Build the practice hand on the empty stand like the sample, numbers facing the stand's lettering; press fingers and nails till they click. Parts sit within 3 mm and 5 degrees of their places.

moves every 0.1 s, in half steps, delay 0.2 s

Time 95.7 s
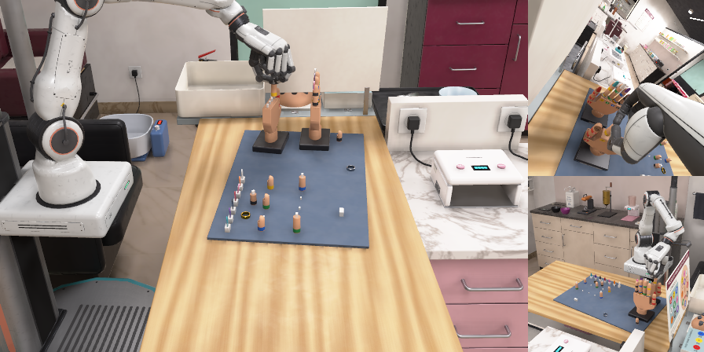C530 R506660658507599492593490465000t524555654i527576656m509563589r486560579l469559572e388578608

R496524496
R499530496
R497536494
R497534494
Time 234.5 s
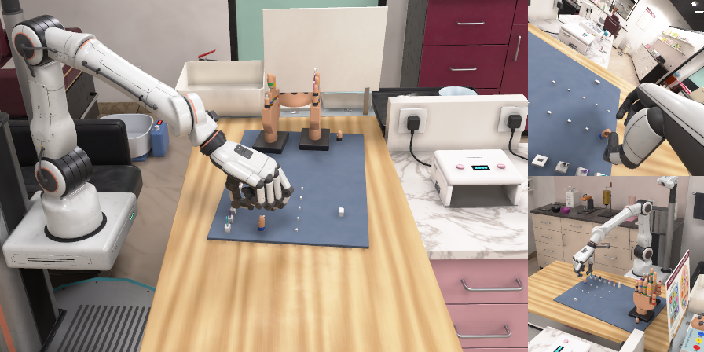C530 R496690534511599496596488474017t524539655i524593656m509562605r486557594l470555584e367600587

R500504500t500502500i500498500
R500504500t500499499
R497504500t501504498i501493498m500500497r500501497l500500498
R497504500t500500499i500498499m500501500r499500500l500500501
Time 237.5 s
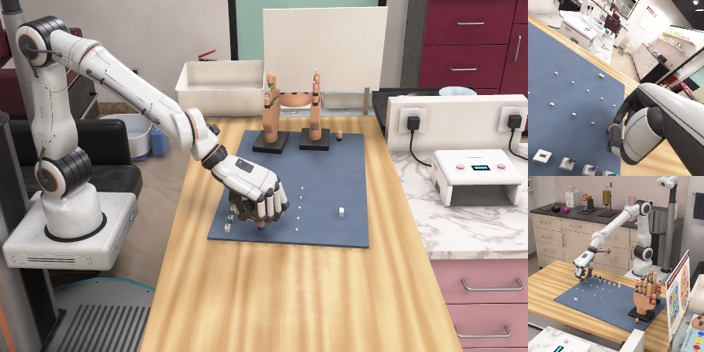C530 R496699534511599496596488474000t525552654i526579656m509562602r486557591l470556582e370600585

R500472503m500500496r500501496l501501497
R500458506i502490495m500500496r500501496l500501497
R500446521
R502442544500502500500m500500496r499501496l500501497
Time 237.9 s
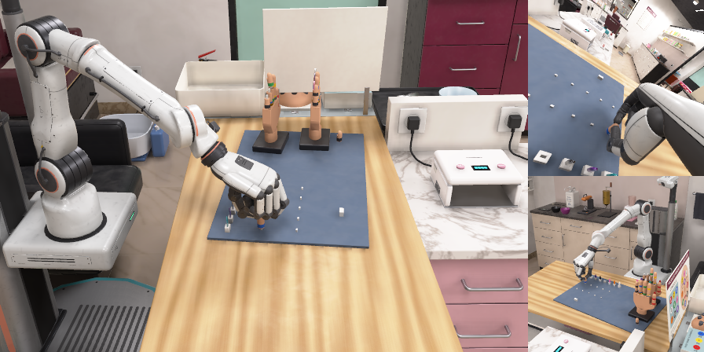C530 R496696534511599496596488474000t524552654i526579656m509562597r486557586l470557578e369600586

R502440565
R503442581500502500500m500501497r499501497l500501497
R504446588501504501500
R504452591m500502498r500502499
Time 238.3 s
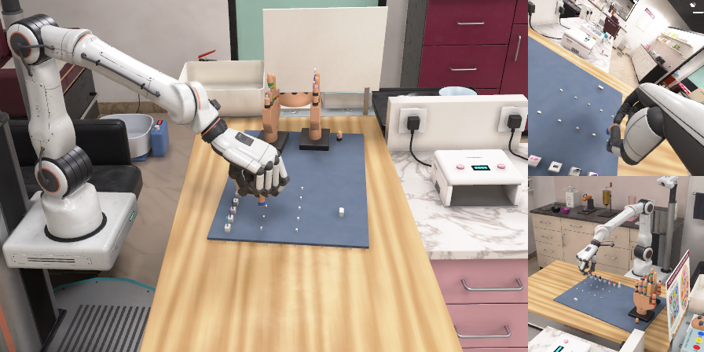C530 R497684543512599496596488473000t524552654i526579656m509562591r486559581l470559574e363599589

R505456592503502500500
R505458595501502499500
R505460595501504501500
R505460595
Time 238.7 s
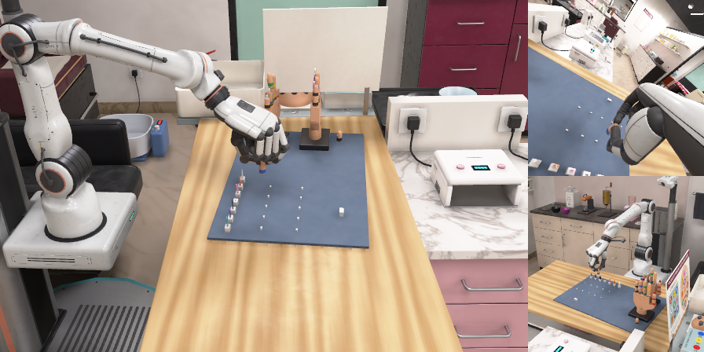C530 R498673563512599496595488471000t524552654i526579656m509564589r486560580l469559572e356600590

R505464595503502500500
R506464597503502500500
R506466597501502501500
R505466598501502501500
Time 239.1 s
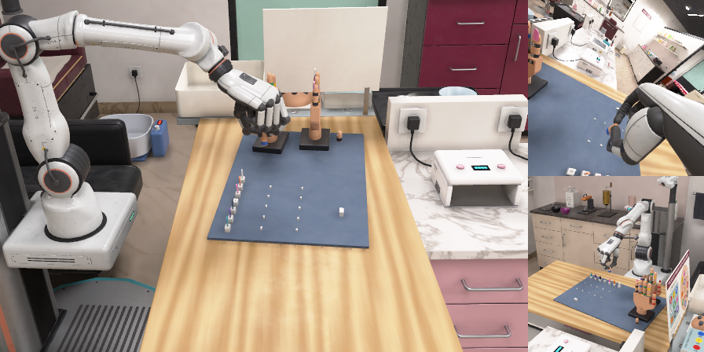C530 R499664585512599496594488469000t524552654i526579656m509564589r486560580l469559572e355600588

R505468598503502500500
R506468597503502500500
R506470597501502501500
R505472595501502501500
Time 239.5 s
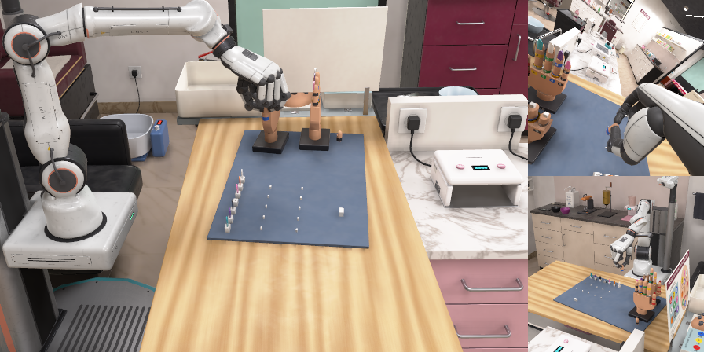C530 R501657606511599496593488466000t524552654i526579656m509564589r486560580l469559572e360599588

R503474594501502501500
R504474588503502500500
R504478577503502500500
R502484562
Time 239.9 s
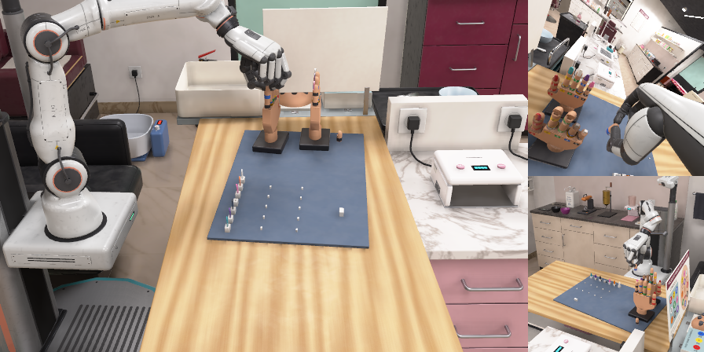C530 R502651628511599495593488464000t524552654i526579656m509564589r486560580l469559572e369600592

R500492545
R501496528
R501496513
hold
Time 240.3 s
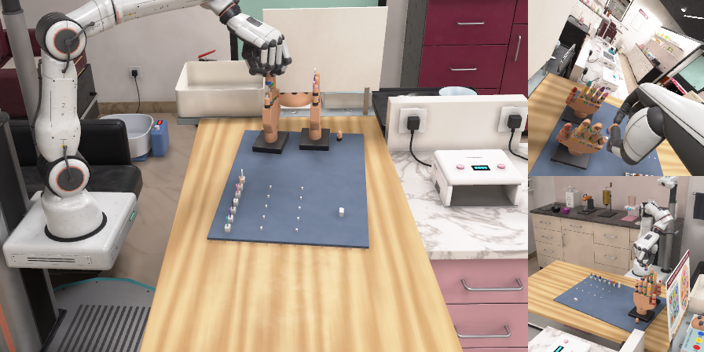C530 R503648642511599495592488463000t524552654i526579656m509564589r486560580l469559572e376601597

R499498499
hold
hold
hold
hold
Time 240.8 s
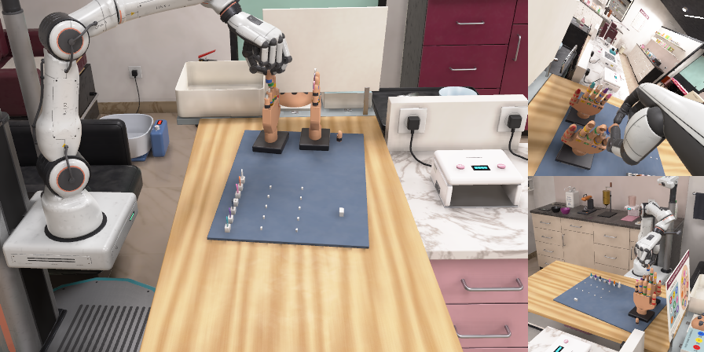C530 R503648644511599496592489463000t524552654i526579656m509564589r486560580l469559572e377601598

R499498499500502500500
hold
hold
R497498497
hold
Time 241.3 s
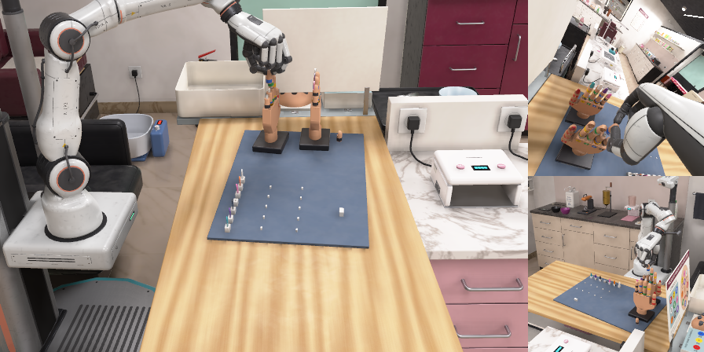C530 R503648644510599496592489462000t524552654i526579656m509564589r486560580l469559572e378601599

hold
R497498494
hold
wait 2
R500508500500498500500
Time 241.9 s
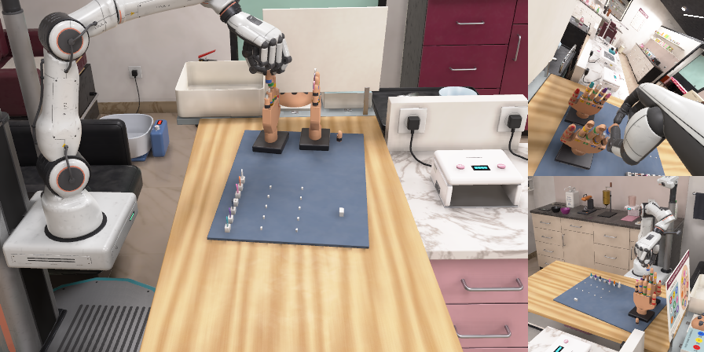C530 R503647644510599496592489462000t524552654i526579656m509564589r486560580l469559572e377601598

R500516500
R499518499
R499514499499500499500
R499510499
